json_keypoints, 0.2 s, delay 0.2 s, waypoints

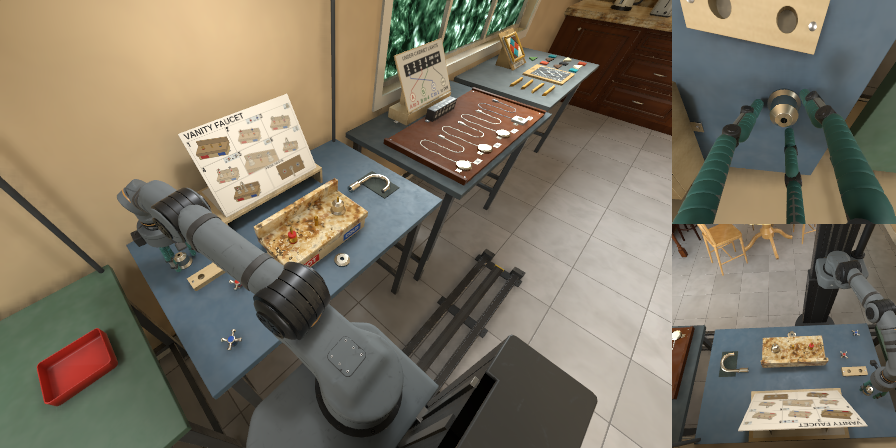R 753 115 30, 12 1 -99, -80 60 -9, 66. Base. Camera -3 114 807, 49 -46 -74, -69 -73 0
{"arm": {"points": [738.6, 113.8, 148.8, 787.0, 89.7, 33.4, 718.8, 141.2, 26.0]}, "base": [0.0, 0.0, 0.000]}

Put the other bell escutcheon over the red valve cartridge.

{"arm": {"points": [737.9, 113.0, 149.6, 772.5, 100.3, 32.7, 733.1, 130.4, 28.4]}, "base": [0.0, 0.3, 0.000]}
